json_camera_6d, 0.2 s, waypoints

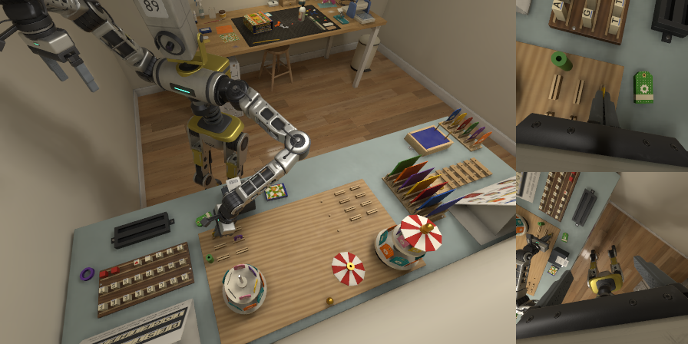R -485 -244 619, 2 58 82, -90 -35 27, 110. L -160 235 900, -38 64 67, -33 -77 55, 1. Base. Camera 921, -2 -58 -82
{"right": {"position": [-0.485, -0.244, 0.619], "rotation": [-0.439, 0.739, -0.511, -0.898, -0.347, 0.270], "gripper": 0.110}, "left": {"position": [-0.160, 0.235, 0.900], "rotation": [-0.865, 0.010, -0.503, -0.329, -0.767, 0.551], "gripper": 0.001}, "base": [0.000, 0.000, 0.000]}

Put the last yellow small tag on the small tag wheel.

{"right": {"position": [-0.485, -0.244, 0.619], "rotation": [-0.439, 0.739, -0.511, -0.898, -0.347, 0.270], "gripper": 0.110}, "left": {"position": [-0.160, 0.229, 0.887], "rotation": [-0.869, 0.007, -0.494, -0.317, -0.775, 0.546], "gripper": 0.000}, "base": [0.001, 0.000, 0.000]}
